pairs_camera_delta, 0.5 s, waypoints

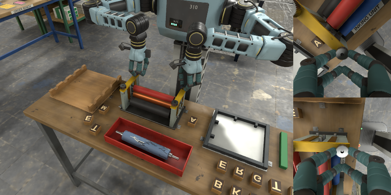R -32 -112 880, 1 74 67, 40 -62 67, 18, tips 18 -17 130, 19 17 131, -19 4 126, -19 -5 126. L 174 -53 813, 1 74 68, -30 -64 71, 18, tips 19 17 130, 19 -17 131, -19 -4 126, -19 5 126. Base. Camera 1469, -1 -74 -67

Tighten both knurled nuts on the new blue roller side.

R: position x=-10 y=+6 z=-7 rotation rx=+0.4 ry=+32.3 rz=+29.3 grip=-15 thumb thumb_x=+0 thumb_y=+32 thumb_z=-19 index index_x=+0 index_y=-46 index_z=-35 middle middle_x=+0 middle_y=-32 middle_z=-27 ring ring_x=+0 ring_y=+32 ring_z=-26 | L: position x=-2 y=+9 z=-11 rotation rx=+0.8 ry=+32.1 rz=+29.5 grip=-15 thumb thumb_x=+0 thumb_y=-30 thumb_z=-16 index index_x=+0 index_y=+45 index_z=-35 middle middle_x=+0 middle_y=+30 middle_z=-24 ring ring_x=+0 ring_y=-31 ring_z=-24 | base forward=+0 left=+0 turn_left=+0.0
